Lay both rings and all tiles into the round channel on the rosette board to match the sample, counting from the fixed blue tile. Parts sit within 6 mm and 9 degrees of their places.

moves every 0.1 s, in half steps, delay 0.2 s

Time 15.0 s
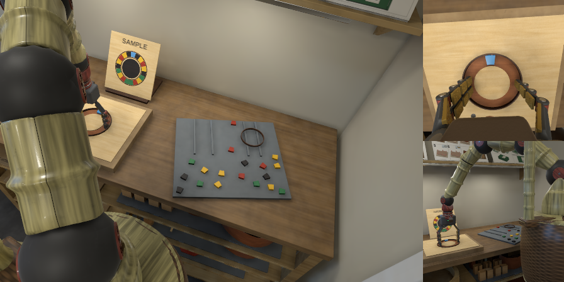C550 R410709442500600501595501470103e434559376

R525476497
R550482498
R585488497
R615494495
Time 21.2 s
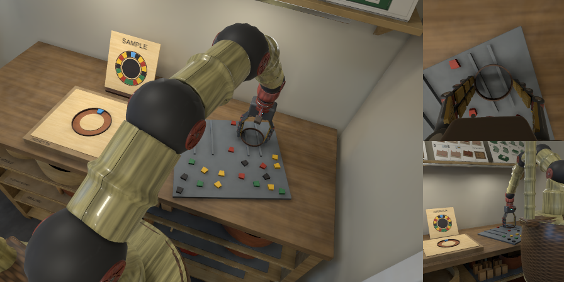C550 R567711442500600500595500470095e523574372

hold
R500486496
R499476497
R499464497
R493462495
R475464497
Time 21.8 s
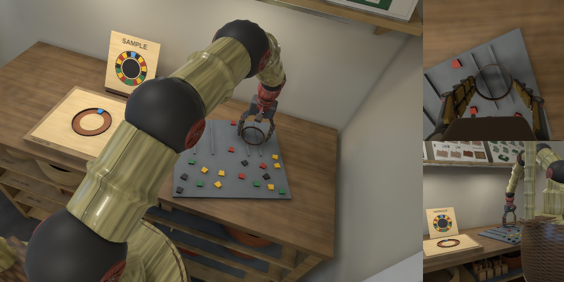C550 R567708441500600500595500470095e522571371

R449472498
R415484499
R386492501
R367498500500500500500
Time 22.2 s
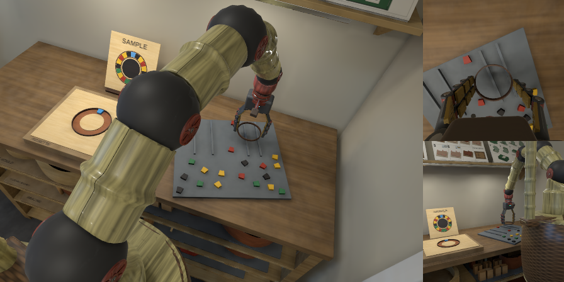C550 R560702441500600500595500470095e519566371

R358496501502500501500
R356496500
R357496498
R359496499501498503500
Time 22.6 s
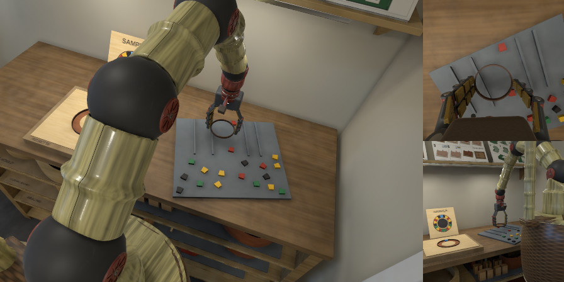C550 R527702442501600501595499470095e501555373

R359498499
R359496499
R357496498502500501500
R356496500
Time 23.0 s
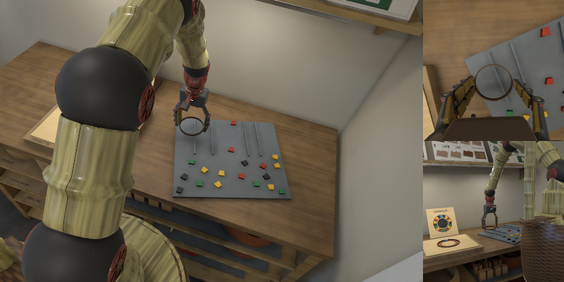C550 R497702442501600501596499471095e484551374

R357496498
R359496499
R359498499
R359498499
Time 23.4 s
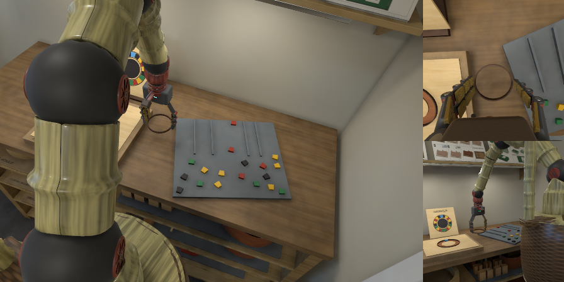C550 R466702442502600502596499471095e466549375

R357496498502498501500
R359496499
R363498498
R378500500501500503500
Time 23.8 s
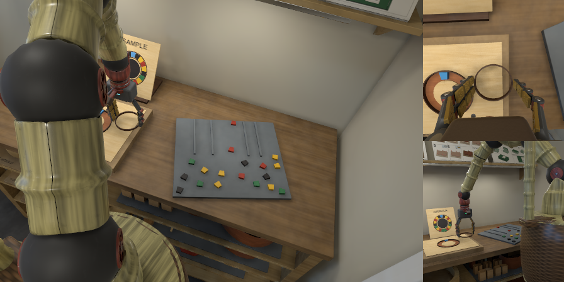C550 R440702442502600503596499471095e453550374

R395502500
R419502499
R444502500
R469502497
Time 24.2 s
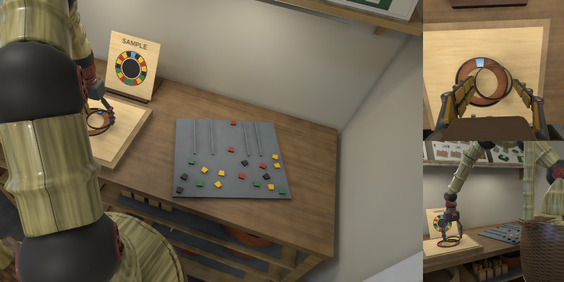C550 R413704442502600504596499471095e435555373

R488498498
R496496499
Re492506510
hold
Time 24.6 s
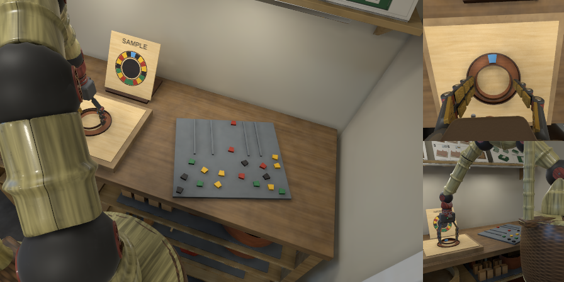C550 R409704442501600504596500471095e433556373

hold
hold
hold
R501496496
hold
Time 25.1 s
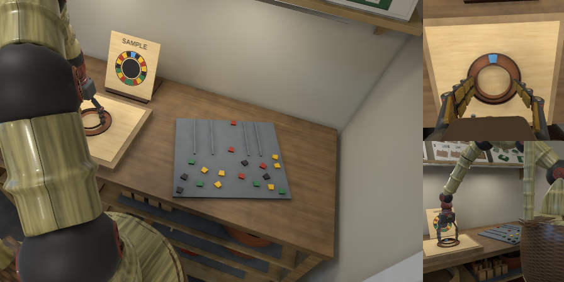C550 R409704442501600504596500471095e433556373

hold
hold
R501496496
R503496497
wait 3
R501500496
R501506496
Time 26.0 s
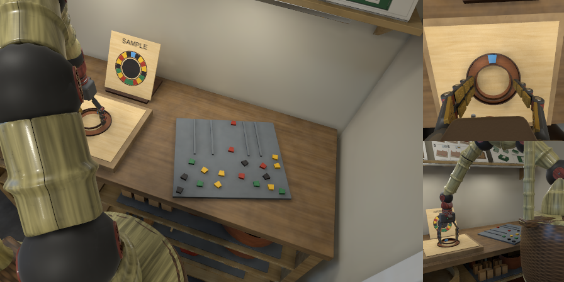C550 R409704442501600504596500471095e433556373

R501510496
R501508498
R501506498
R501504496
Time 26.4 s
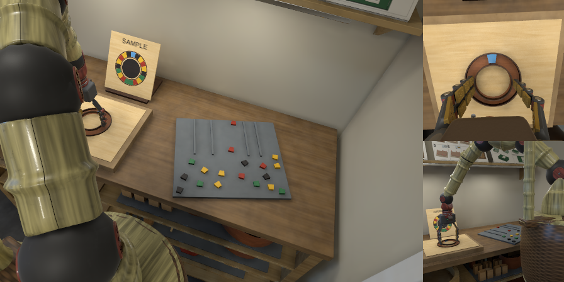C550 R409707442502600503596499471095e433557374

R501500498
R502498501
hold
R503500499497500501500
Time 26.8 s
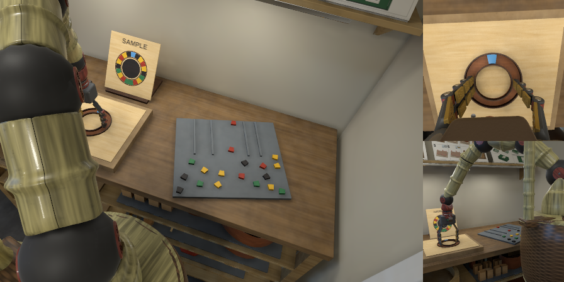C550 R409708442501600504596500471095e433558375

R501500496495500502500
R501500496495500502500
hold
hold
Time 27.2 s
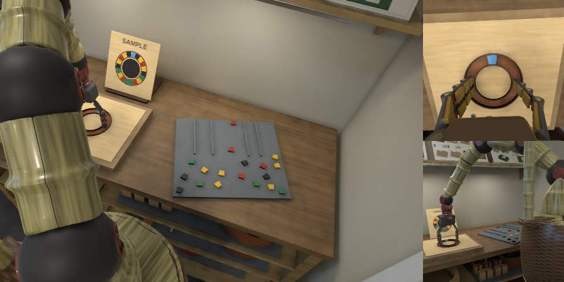C550 R409708442500600500596500471095e433559376

R501498496500500500510
R501498496500500500508
hold
hold
hold
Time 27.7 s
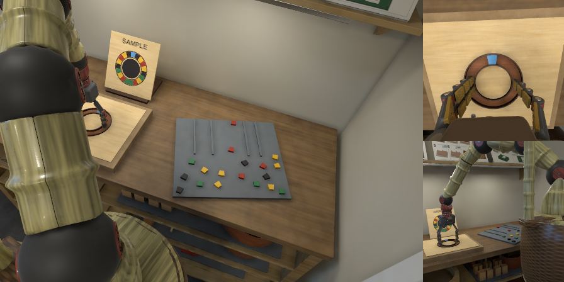C550 R409708442501600500596499471095e433560376

hold
hold
hold
R501486498
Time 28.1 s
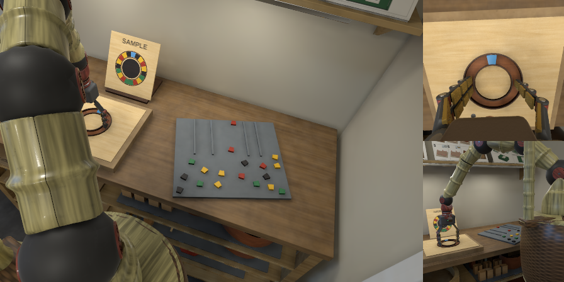C550 R409709442500600500596500471103e433560376

R501478498
R501474498
R501478496
R501484496
hold
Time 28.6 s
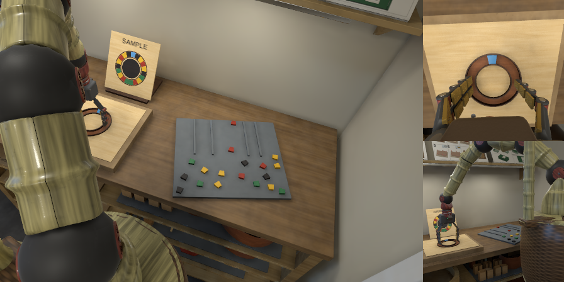C550 R409705442500600500596500471103e434557375

hold
hold
R501494496500500500460
R504492495500500500460
R520488493500496500460
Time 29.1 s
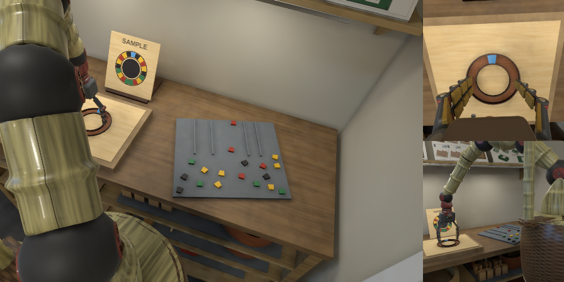C550 R409704442500600500596500471103e434557374

R541486488500492500500
R574486481500488500460
R603490473500482500460
R626494469500478500460
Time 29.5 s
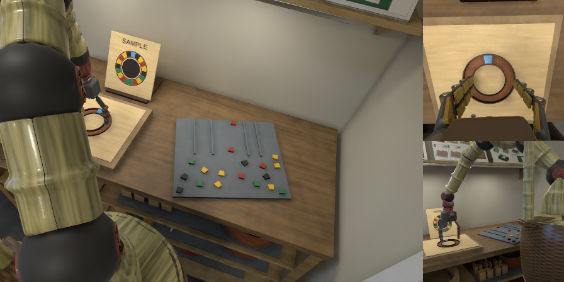C550 R413703441501600500597500474094e436554374

R633494468500476500460
R636498465500476500463
R635496467501476498500
R635498467499476497500
